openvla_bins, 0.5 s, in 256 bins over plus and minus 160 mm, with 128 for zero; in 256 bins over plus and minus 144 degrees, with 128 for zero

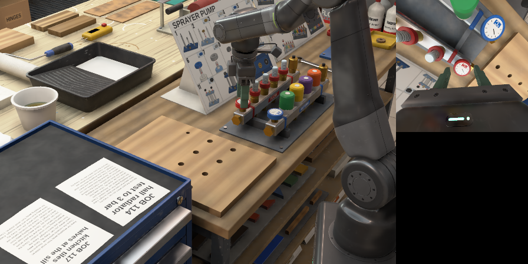R 126 -96 1565, 0 85 53, 8 53 -85, 57. Base. Camera 846, 0 -85 -53

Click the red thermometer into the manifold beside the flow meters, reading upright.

128 74 81 128 128 128 217 128 128 128
